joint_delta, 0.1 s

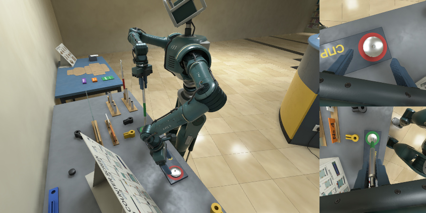R joints 106 -9 -93 93 106 -84 -29, 305 136 332, -1 1 -100, -78 -63 0, 16. L joints 70 86 -113 103 82 -75 10, 206 485 76, -44 7 -90, 17 99 0, 82. Torso joints 489. Base. Camera 308 999 721, -10 -85 -52, -99 11 0

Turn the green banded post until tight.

R527492478489528518760495 L501500501499501499499500 T499 B500500500
